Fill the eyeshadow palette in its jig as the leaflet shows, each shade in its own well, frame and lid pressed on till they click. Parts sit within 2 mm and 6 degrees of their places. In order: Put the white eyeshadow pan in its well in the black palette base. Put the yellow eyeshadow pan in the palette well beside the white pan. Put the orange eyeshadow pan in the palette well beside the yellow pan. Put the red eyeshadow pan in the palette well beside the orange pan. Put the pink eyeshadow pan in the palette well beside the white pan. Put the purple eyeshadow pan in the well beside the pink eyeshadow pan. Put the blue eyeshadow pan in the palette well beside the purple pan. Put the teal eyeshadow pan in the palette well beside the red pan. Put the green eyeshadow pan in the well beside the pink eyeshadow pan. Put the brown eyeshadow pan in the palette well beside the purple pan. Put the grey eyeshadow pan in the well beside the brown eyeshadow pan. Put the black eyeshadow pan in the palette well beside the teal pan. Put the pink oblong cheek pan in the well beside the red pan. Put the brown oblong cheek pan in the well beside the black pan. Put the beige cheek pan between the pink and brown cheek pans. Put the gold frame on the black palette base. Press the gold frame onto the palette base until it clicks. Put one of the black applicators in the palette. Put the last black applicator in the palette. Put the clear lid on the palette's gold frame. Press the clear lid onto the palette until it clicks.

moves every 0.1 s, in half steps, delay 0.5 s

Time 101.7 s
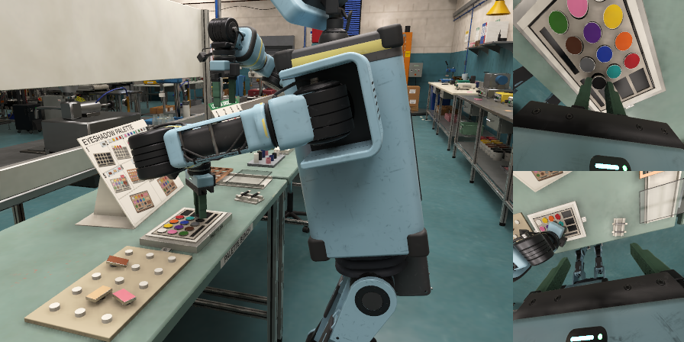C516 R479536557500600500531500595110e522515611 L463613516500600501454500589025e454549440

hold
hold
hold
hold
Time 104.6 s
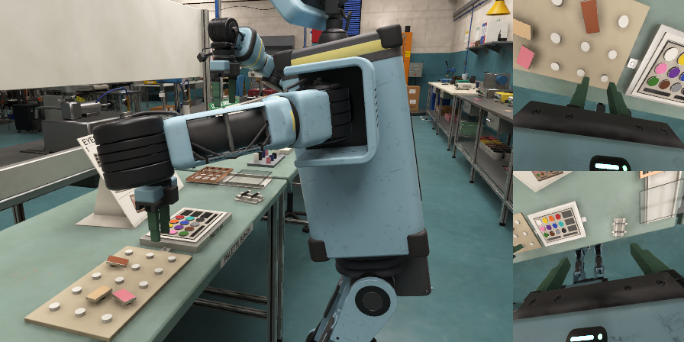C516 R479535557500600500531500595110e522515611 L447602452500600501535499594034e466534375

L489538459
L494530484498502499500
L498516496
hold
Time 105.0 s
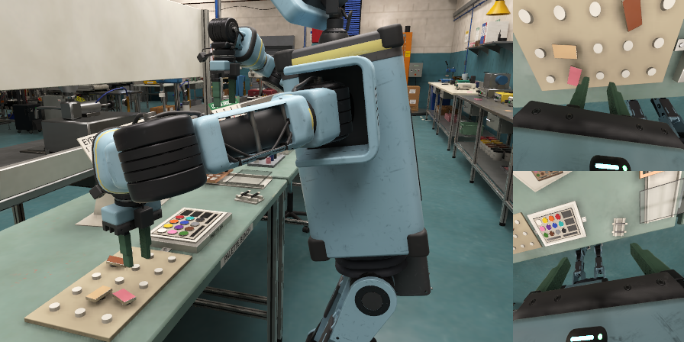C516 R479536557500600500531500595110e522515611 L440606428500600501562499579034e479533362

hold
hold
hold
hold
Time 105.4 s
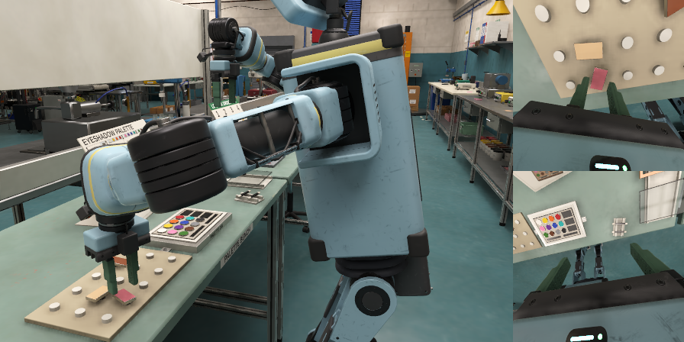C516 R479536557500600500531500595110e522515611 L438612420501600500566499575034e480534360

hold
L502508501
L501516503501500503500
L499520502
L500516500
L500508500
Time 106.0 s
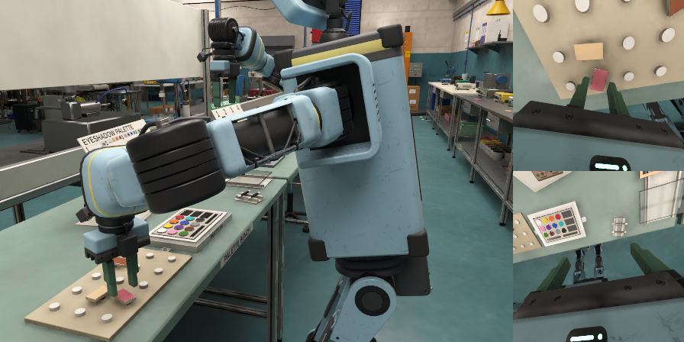C516 R479536557500600500531500595110e522515611 L438613420501600500566500575034e480534360

hold
hold
L500500500500500500489
hold
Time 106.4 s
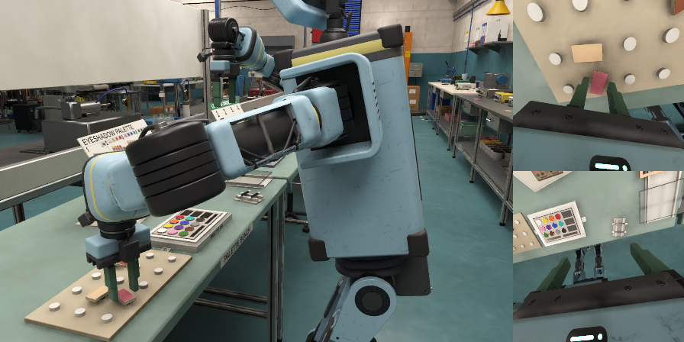C516 R479536557500600500531500595110e522515611 L438616420500600500566500575034e480535361

hold
hold
L500500500500500500497
hold
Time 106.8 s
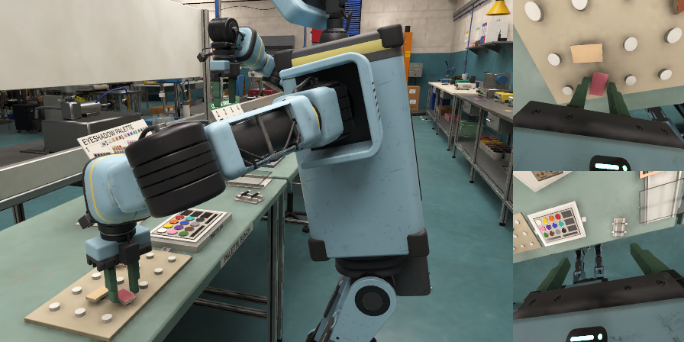C516 R479536557500600500531500595110e522515611 L438616420500600500566500575026e480535361

hold
L500480500
L501460506
L504448534500504500500e485482512
L508450568498510499500
L508460597498520499500
L511474613501530498500
L513484621500536500500
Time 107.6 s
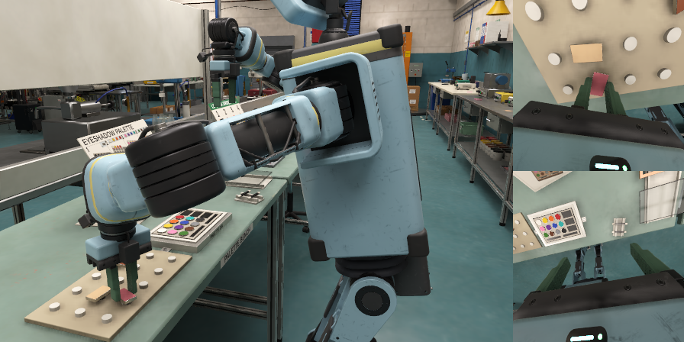C516 R479536557500600500531500595110e522515611 L438613420499600500566500575025e480534360

L512490623500540500500e432502591
L512494623500542500500e438500600
L513496624500544500500e447504604
L513498624500544500500e456506610
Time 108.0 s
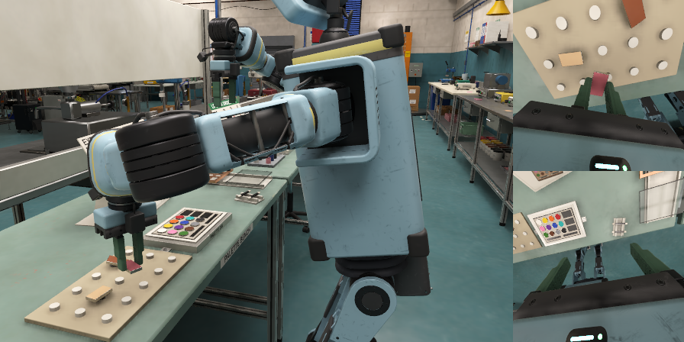C516 R479536557500600500531500595110e523515611 L440603439500600500576500565025e470533370

L514500623501542498500e463506613
L513498621503542499500e472504614
L512498623502542501500
L513500621502542501500
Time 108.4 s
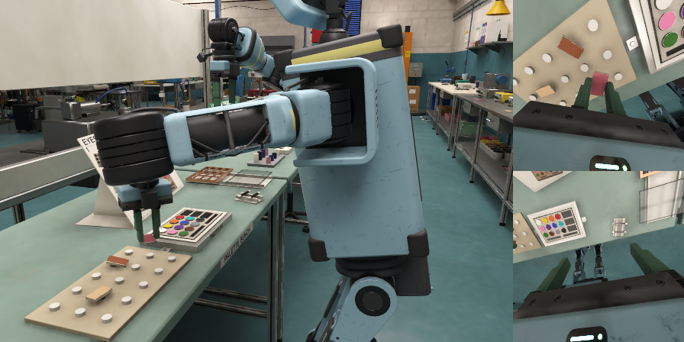C516 R479535557500600500531500595110e523515611 L442602466500600499592501538025e456534392

L513502621500542500500
L513508621500540500500
L512514619502536501500e519508619
L511526606502524501500e525510606
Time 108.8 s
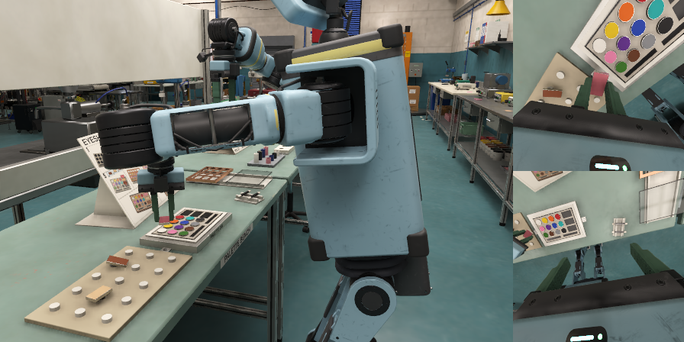C516 R479536557500600500531500595110e522515611 L445602493500600500600500507025e450535417

L507536587502514501500
L503542553502506501500
L500538522
L496524502
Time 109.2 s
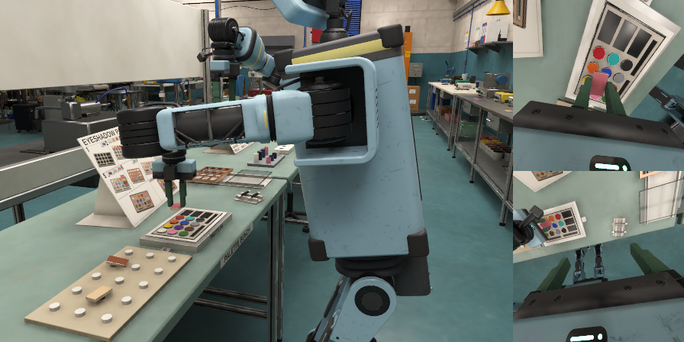C516 R479536557500600500531500595110e522515611 L448603516501600499598499480025e452537444

hold
L498500499
hold
hold
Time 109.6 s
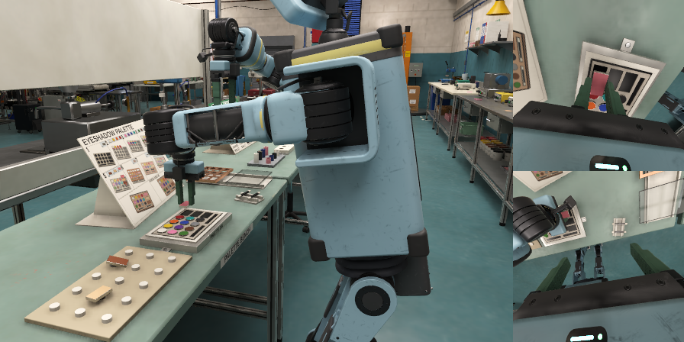C516 R479536558500600500531500595110e522515611 L449610532501600499596499471025e457542457

hold
hold
L501506498499502502500
L502512497501504503500
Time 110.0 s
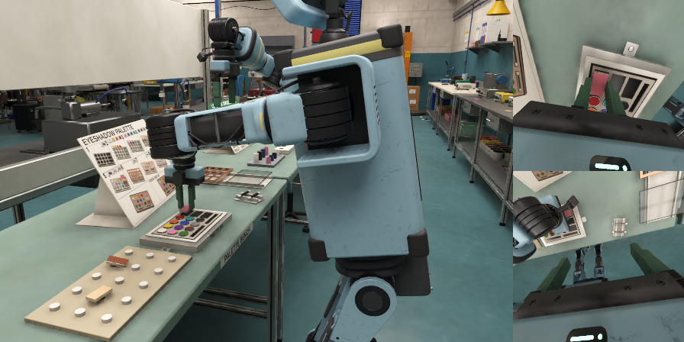C516 R479536557500600500531500595110e522515611 L449612532500600500596500471025e457542457

L502512497
L499508497
L500506500
L499506497
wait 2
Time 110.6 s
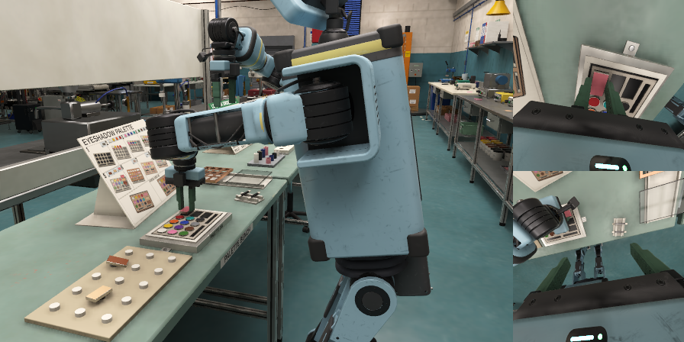C516 R479536557500600500531500595110e522515611 L449614531499600500595501470025e457543456

L500502500
hold
hold
hold
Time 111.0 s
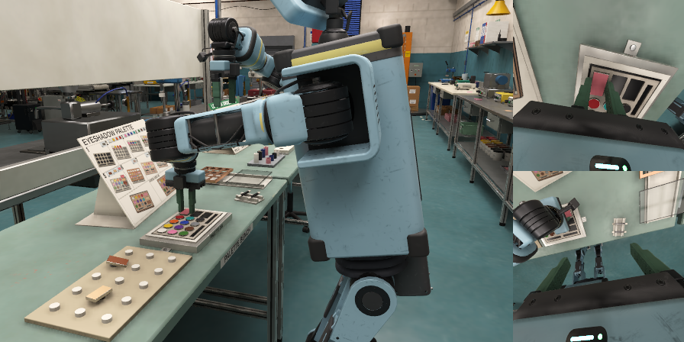C516 R479536557500600500531500595110e522515611 L449615531499600500595501470025e457544456

hold
L500502500498500499505
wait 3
L499488497
L499468494502502501500
L492454476501508503500
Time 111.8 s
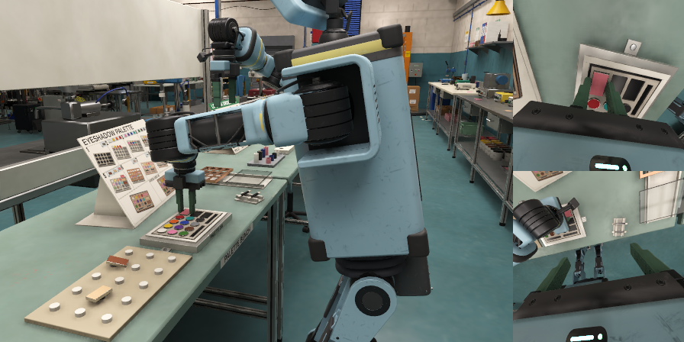C516 R479536557500600500531500595110e522515611 L449615531500600500595500470030e458544457

L481450442498518506500
L473458410496534509504e470458415
L467470391494548516500e472458397
L465484380492558516500e480466390
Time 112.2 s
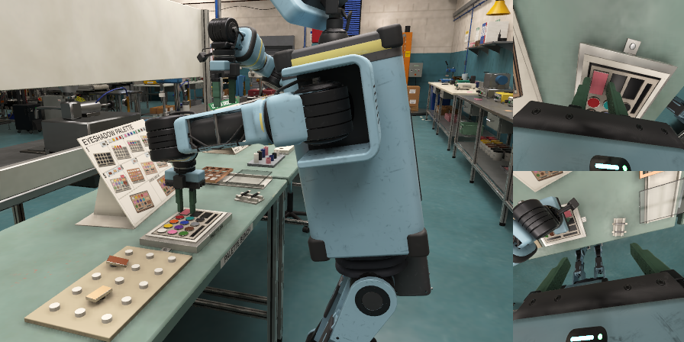C516 R479536557500600500531500595110e522515611 L449612530499600500595501469030e457542455

L464496377489560517500e490474390
L463500379486560517500e497474392
L463502379484560516500e506476394
L463508379482560517500e514482396
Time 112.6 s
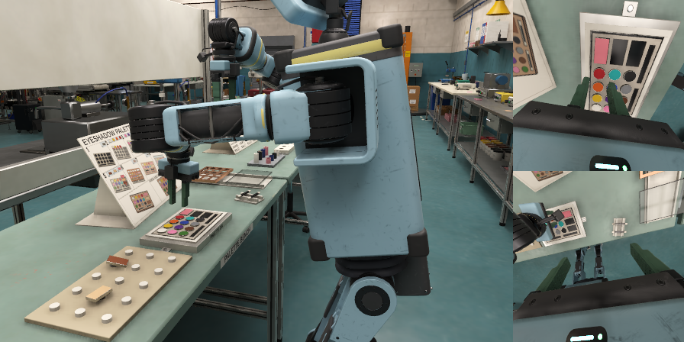C516 R479536557500600500531500595110e523515611 L443603510489599499582508443034e451534438

L460510380482558517500e522482399
L460520387481550514500
L461528400485538512500
L465532426490524508500
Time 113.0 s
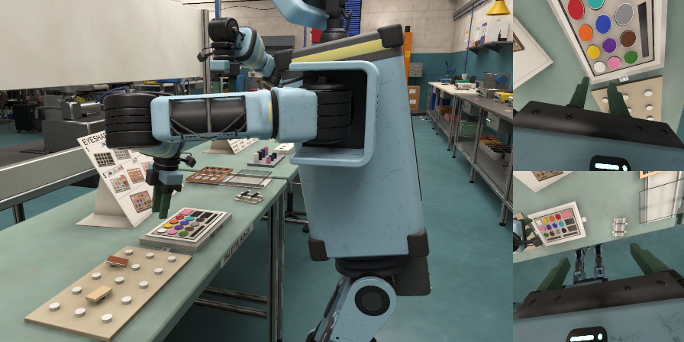C516 R479536557500600500531500595110e522515611 L436603487478597497552509415034e450529414

L476536457495512504500
L486530481
L494516494
hold
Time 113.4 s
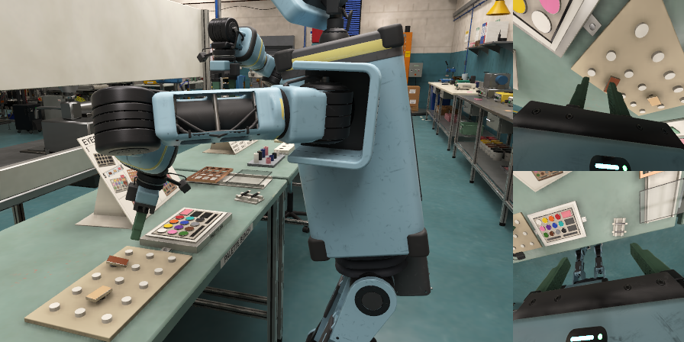C516 R479536557500600500531500595110e523515611 L428607463466594496516501401034e455527394

hold
hold
hold
hold
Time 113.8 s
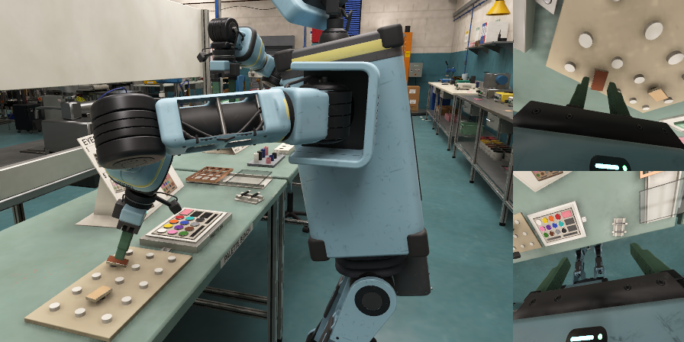C516 R479536557500600500531500595110e523515611 L424613457464593496511499401034e457529390

hold
L495506497508502496500
L489514495516506491500
L490518493513506494500
L494518498507502497500
L497510501
hold
L500500500
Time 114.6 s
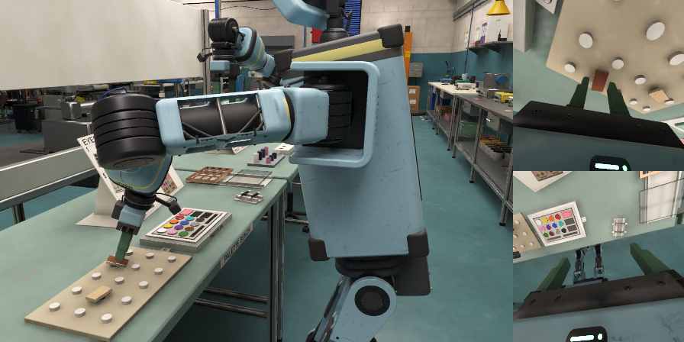C516 R479536557500600500531500595110e522515611 L423614456467594501509505401034e458530388

L500500500500500500488
hold
hold
hold
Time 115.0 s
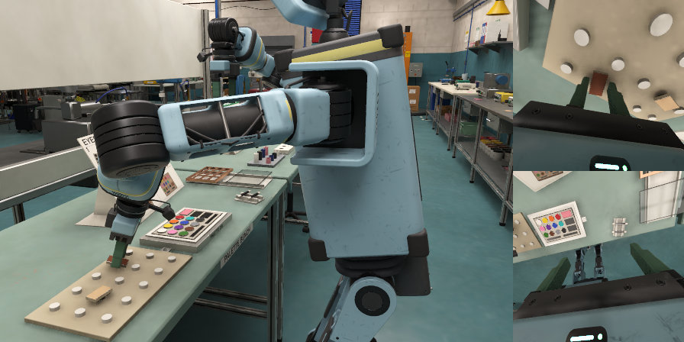C516 R479536557500600500531500595110e522515611 L422616456468595504508507401034e459531387

hold
hold
L506484499
L513466502
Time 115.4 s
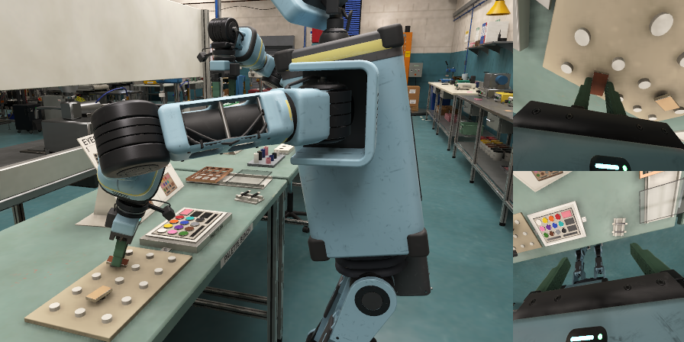C516 R479536557500600500531500595110e523515611 L422616456469595504508507401025e459531387

L528452523503494499500
L543452548505486496500e486476524
L552460573507472490500
L560472590510458485500
L562482602511450483500
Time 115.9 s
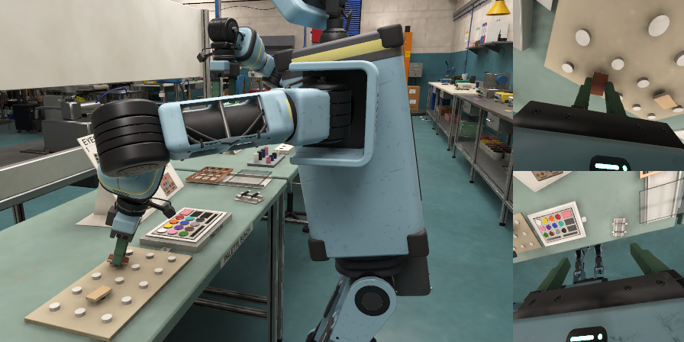C516 R479536557500600500531500595110e522515611 L424612456468595505509508401025e459530386

L561488603511446481500e472508596
L561492603508444481500
L560494605507444483500
L560498605507444483500
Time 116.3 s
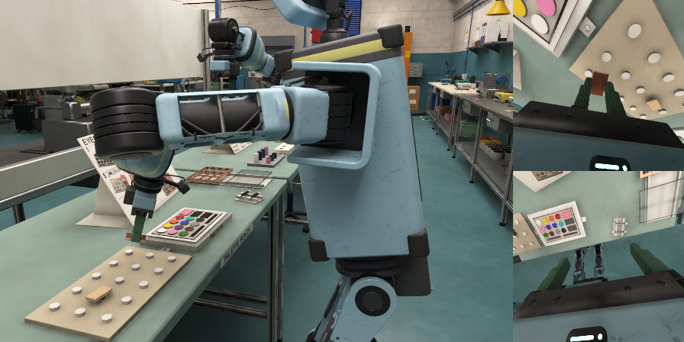C516 R479536557500600500531500595110e522515611 L436604473475597504533512406025e454527396

L558500604507444483500e500520604
L558506604504446483500e509520605
L555512602502450487500e516524602
L548524590501462491500e521530591
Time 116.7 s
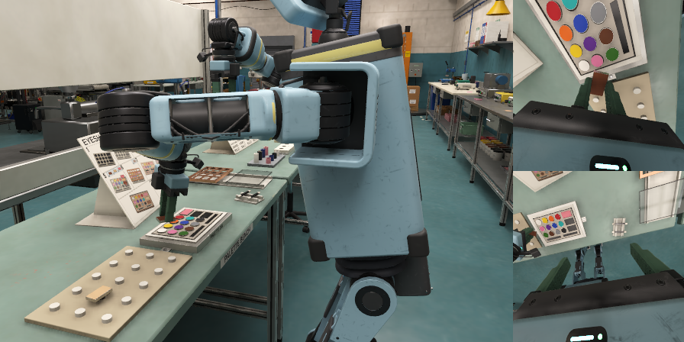C516 R479536557500600500531500595110e522515611 L448602493485599501566511425025e450530418

L540534570500476493500e522530572
L523538542
L508536517
L501522503502500501500
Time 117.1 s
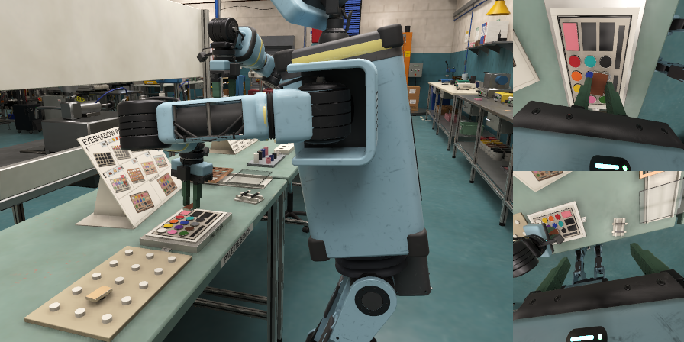C516 R479536557500600500531500595110e522515611 L461604518497600500592502461025e451535441

L500506500
hold
hold
hold
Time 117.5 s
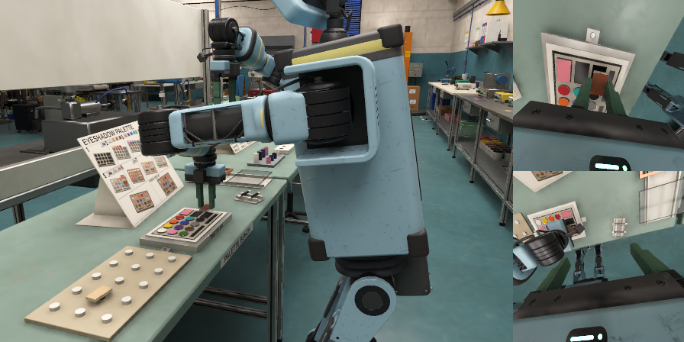C516 R479536557500600500531500595110e522515611 L466612526500600500595500468025e455541451

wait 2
L497508501500498500500
L497518501
L499516502
L499508502499500502500
L499506502
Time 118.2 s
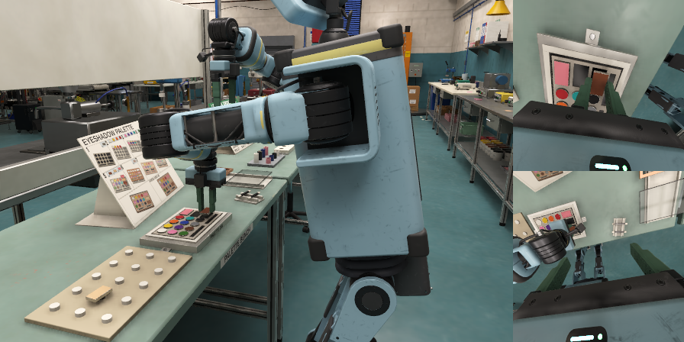C516 R479536557500600500531500595110e522515611 L466612526499600500595501468025e455541451

L502506501
L502504501
hold
hold
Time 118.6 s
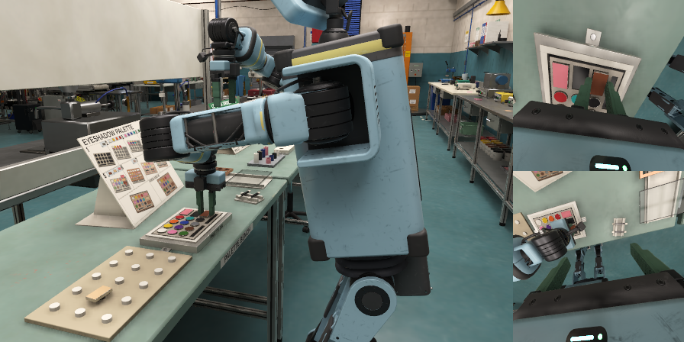C516 R479536557500600500531500595110e522515611 L465615526499600500595501469025e456543452

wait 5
L501504498
hold
L501506498
hold
hold
hold
hold
